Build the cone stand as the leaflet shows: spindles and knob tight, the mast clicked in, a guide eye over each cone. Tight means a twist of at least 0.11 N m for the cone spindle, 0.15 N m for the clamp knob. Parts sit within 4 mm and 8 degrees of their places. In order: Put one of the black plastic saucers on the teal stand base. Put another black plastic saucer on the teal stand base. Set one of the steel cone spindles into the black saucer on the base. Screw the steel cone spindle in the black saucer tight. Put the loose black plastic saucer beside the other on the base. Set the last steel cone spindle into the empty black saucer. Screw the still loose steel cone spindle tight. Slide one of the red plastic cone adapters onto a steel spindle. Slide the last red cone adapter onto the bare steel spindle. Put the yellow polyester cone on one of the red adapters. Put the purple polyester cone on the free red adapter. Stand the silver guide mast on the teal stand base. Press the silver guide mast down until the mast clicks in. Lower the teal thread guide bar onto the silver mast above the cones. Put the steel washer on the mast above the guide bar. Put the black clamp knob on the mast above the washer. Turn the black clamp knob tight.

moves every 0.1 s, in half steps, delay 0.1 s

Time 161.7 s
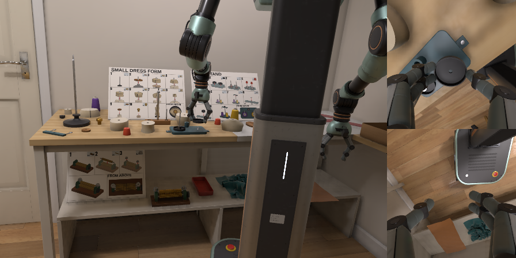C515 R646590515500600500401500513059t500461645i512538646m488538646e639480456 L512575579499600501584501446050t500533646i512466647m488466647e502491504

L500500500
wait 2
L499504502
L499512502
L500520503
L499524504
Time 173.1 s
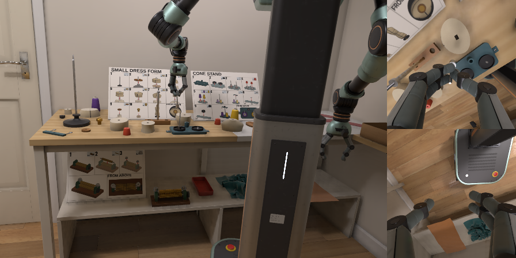C515 R646590515500600500401500513059t500461645i512538646m488538646e639480456 L487549600500600500593500462000t500506645i512498645m488492646e474478522

L556498455500440500500
L557498453498438499500
L557500456498438499500
L554500456500440500500
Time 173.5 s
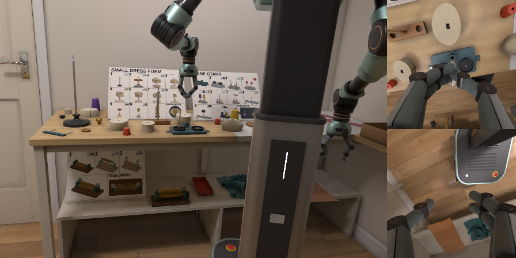C515 R646590515500600500401500513059t500461645i512538646m488538646e639480456 L499549590501600500600499507000t500506645i512498645m488492646e479482514

L553512458500440500500
L544530466498440499500
L532544475498444499500
L518548486500450500500
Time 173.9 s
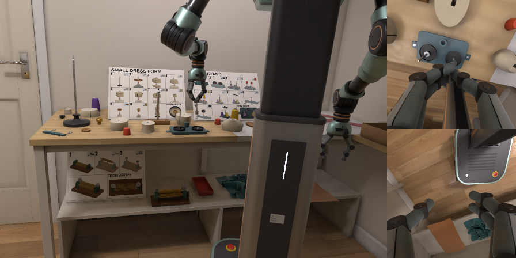C515 R646590515500600500401500513059t500461645i512538646m488538646e639480456 L509555582501600500587499549000t500506645i512498645m488492646e489487506

L508544493500462500500
L502530497500474500500
L501516498500484500500
hold
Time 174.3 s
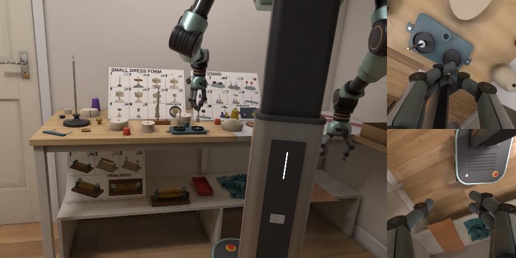C515 R646590515500600500401500513059t500461645i512538646m488538646e639480456 L510562581501600500574499567000t500506645i512498645m488492646e494489505

L500500500
hold
hold
hold
hold
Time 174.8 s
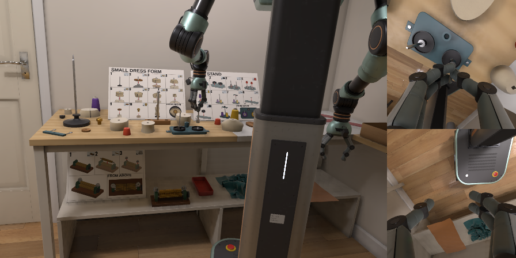C515 R646590515500600500401500513059t500461645i512538646m488538646e639480456 L510562581501600500574499567000t500506645i512498645m488492646e494489505

L500498500
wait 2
L500504503498500503500
L502510504494500505500
L505512504492500507500i500504498m500511495
L503512502494500505500
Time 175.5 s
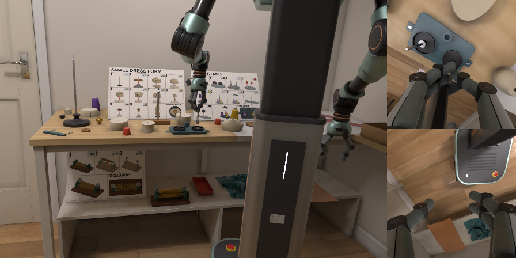C515 R646590515500600500401500513059t500461645i512538646m488538646e639480456 L510564582498600497574503567000t500506645i512498645m488492646e498491508

L502506501496500502500
hold
L500498500
hold
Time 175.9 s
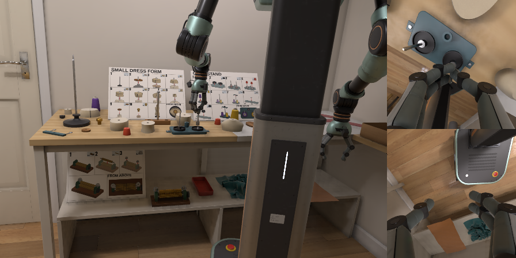C515 R646590515500600500401500513059t500461645i512538646m488538646e639480456 L510566582497600494574506567000t500506645i512498645m488492646e499491509

hold
L500500500
L500502500497500500500
L500504500
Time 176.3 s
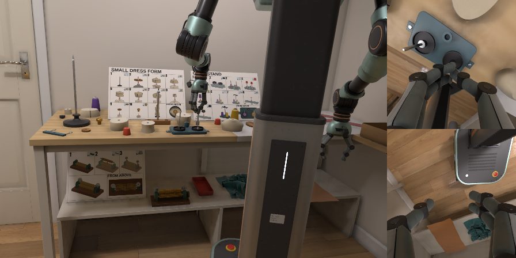C515 R646590515500600500401500513059t500461645i512538646m488538646e639480456 L510566582497600494574506567000t500506645i512498645m488492646e499492509

L501504498
L501504498
hold
L500498500
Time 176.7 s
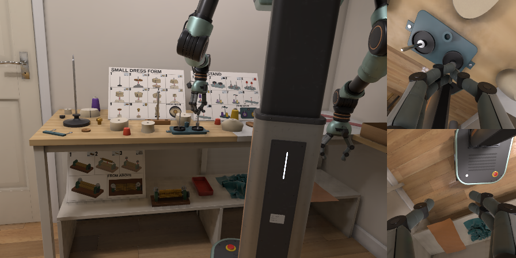C515 R646590515500600500401500513059t500461645i512538646m488538646e639480456 L510567582497600493574507567000t500506645i512498645m488492646e500492510

hold
hold
L501500498
L501504498
